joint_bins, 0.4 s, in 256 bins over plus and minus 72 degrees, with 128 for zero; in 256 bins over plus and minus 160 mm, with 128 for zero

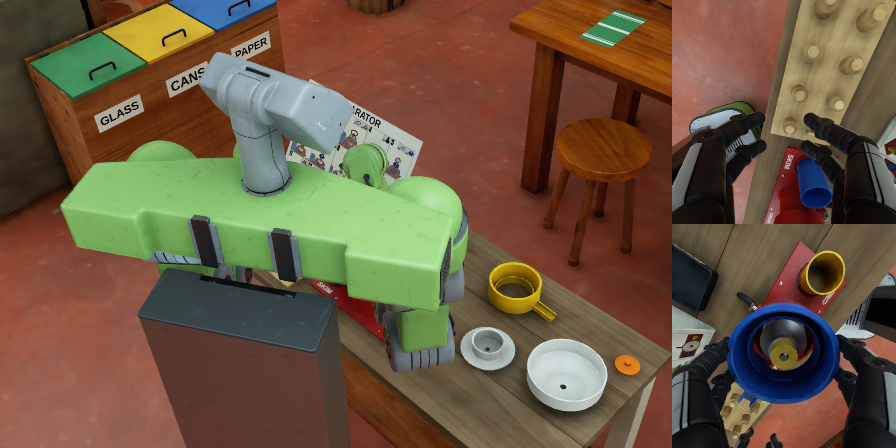R joints -26 3 51 57 58 -146 -100, 497 10 916, -1 0 -100, -100 -8 1, 108, tips 19 -63 147, 18 61 147, -18 61 147, -18 -62 147. L joints 10 6 40 59 131 133 -77, 542 280 859, 0 0 -100, 95 -31 0, 42, tips 18 29 147, 18 -29 147, -18 -29 146, -18 29 147. Torso joints 740. Base. Camera -713 -381 2174, 69 27 -68, 30 -95 -7

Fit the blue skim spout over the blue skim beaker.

128 128 127 128 127 129 127 188 128 128 128 128 128 128 128 128 128 128 128 128 128 128 128 128 128 128 128 85 128 128 128 128 128 128 128 128 128 128 128 128 128 128 128 128
